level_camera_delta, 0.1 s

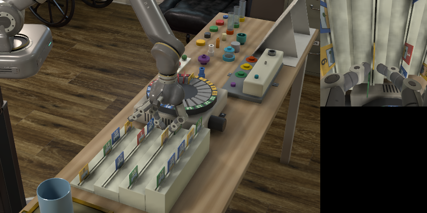R 22 973 1407, 0 100 0, -90 0 44, 11, tips 0 -18 175, 30 122 159, 0 16 178, -30 122 159. Base. Camera 1104, 0 54 84, 100 0 0

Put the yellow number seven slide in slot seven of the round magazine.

R500507500500500500493t500504500i500503498m500496500r500502498 B500500500
